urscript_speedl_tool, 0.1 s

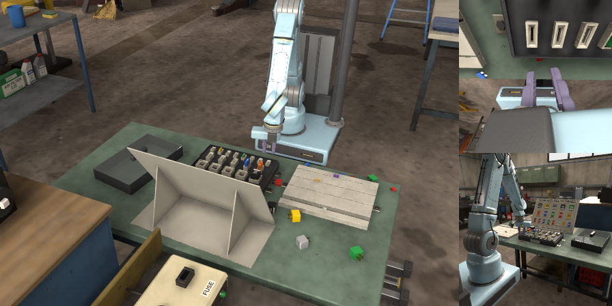R 153 883 1340, 0 100 -1, -98 0 18, 23. Base. Camera 941, 0 56 83, 100 1 0

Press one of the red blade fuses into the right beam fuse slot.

speedl(in_tool([-0.006, 0.002, 0.011, -0.03, -0.02, 0.12]), a=5)
rq_move(174)
set_base([0.000, 0.000, 0.00])
